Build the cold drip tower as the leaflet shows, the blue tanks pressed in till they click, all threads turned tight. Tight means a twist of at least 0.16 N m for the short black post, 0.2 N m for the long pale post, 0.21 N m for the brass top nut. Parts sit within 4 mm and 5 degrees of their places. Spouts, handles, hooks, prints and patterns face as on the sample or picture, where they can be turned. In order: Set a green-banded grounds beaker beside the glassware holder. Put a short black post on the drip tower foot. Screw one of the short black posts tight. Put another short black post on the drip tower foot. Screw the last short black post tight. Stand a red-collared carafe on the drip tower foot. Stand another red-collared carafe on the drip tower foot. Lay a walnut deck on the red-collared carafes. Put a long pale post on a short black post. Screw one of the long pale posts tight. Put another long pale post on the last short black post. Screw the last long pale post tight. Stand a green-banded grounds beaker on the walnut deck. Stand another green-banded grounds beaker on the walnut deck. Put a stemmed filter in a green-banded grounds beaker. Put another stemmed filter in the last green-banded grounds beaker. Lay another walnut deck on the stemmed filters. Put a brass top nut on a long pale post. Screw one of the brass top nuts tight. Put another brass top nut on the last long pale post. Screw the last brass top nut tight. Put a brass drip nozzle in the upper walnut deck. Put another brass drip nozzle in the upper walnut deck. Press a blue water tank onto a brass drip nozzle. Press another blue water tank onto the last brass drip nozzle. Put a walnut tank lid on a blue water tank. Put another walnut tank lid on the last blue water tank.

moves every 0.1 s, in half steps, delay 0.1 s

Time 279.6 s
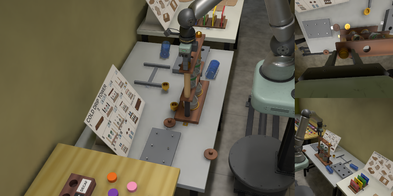C542 R528719541500600500532500595047e607622564

R500500500502410499500e493504518
R500500500500396500500
R501500502500396500500
R502500499500394500500
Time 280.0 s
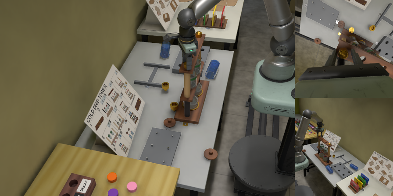C542 R528719541500600500460500591047e606622568

R500502500500394500500
R500502500500394500500
R499500498500396500500
R500498500500394500500e490508528
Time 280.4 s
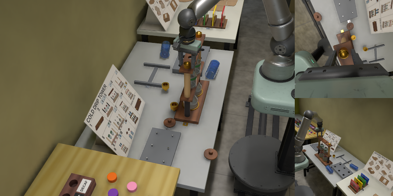C542 R528719541500600500406500533047e604623572

R500500500500394500500
R498502501500394500500
R500500500500396500500
R500500500500396500500e488514538
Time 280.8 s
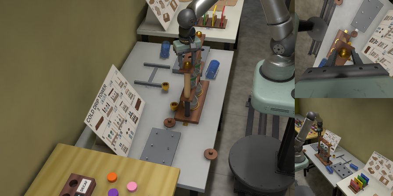C542 R528719541500600500411500455047e602625579

R500500500500394500500
R500500500500394500500
R500500500501396502500
R500500500500396500500e478530551
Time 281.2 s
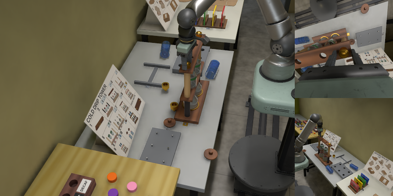C542 R528719541500600500471500404047e599630588

R500500500500394500500
R499502503500394500500
R502500499500402500500e470546552
R500500500500442500500
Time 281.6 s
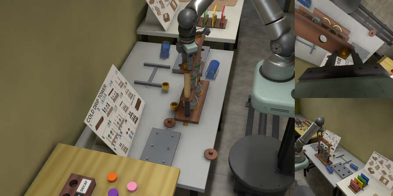C542 R528719541500600500548500412047e593638600

R500500500500480500500
R501500497
R500502500500500500460
R500500500500502500460
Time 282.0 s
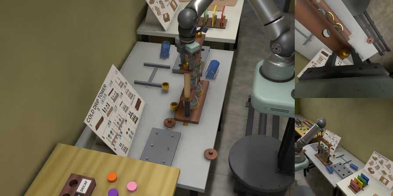C542 R528719541500600500556500417035e592640602

R500500500500502500465
hold
R498500501500508500500
R500500500500544500500
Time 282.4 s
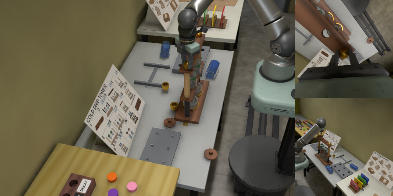C542 R528719541500600500553500415030e592640601

R500500500500584500500
R498500501500602500500
R498500501500606500500
R498500501500606500500
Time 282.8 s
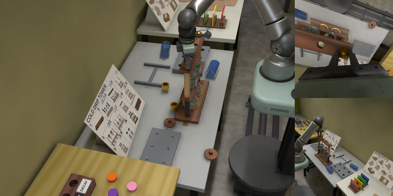C542 R528719541500600500485500401030e597632592

R498500501500604500500e519474459
R498500501500606500500
R498500501500606500500
R498500501501604502500
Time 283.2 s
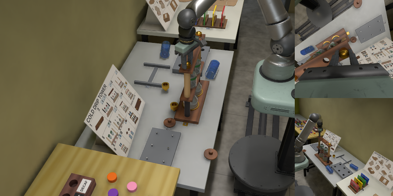C542 R528719541500600500418500443030e601627582

R498500501501604502500
R498500501500604500500
R498500501500606500500
R498500501501606502500
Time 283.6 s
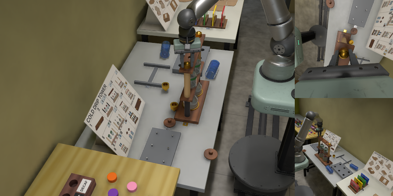C542 R528719541500600500402500520030e603624574

R498500501501604502500
R498500501500604500500e505496482
R498500501500604500500
R498500501500606500500
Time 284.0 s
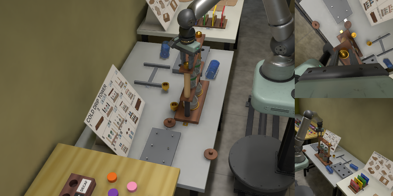C542 R528719541500600500446500584030e605623569

R500500500500606500500
R500500500500604500500
R498500501500604500500
R498500501500606500500
